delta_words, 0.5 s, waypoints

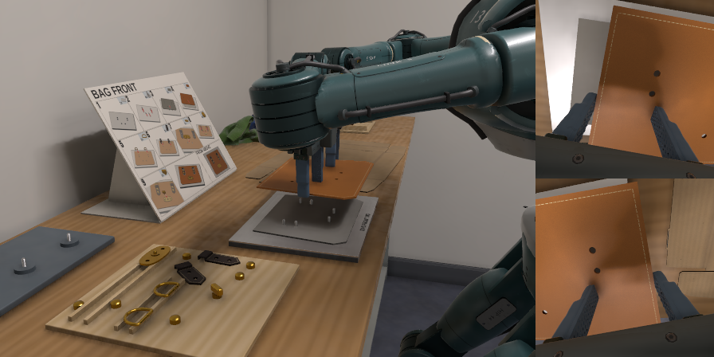R 142 272 1080, -2 100 -9, 23 9 97, 68. L 79 274 901, 4 100 9, 40 -10 91, 68. Base. Camera 371, 0 28 96, 100 1 0

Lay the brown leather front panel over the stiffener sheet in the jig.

R left 2 up 1 near 5 tipnear 1 ccw 1 close 2 L right 3 up 1 away 5 tipaway 1 tipright 1 close 1 B498535502
